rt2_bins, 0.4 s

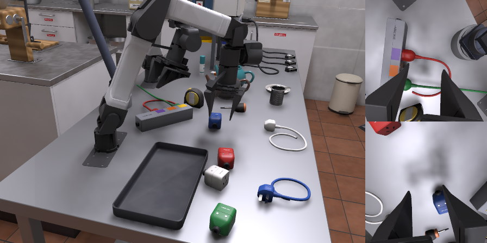R 381 -188 83, -2 -4 -100, -98 19 2, 60. L 147 -45 120, -31 -23 -92, -63 78 2, 62. Camera 370 -1062 488, -10 89 -45, 99 13 3

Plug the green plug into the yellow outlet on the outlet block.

0 114 186 118 131 122 169 51 123 170 135 113 133 131 45
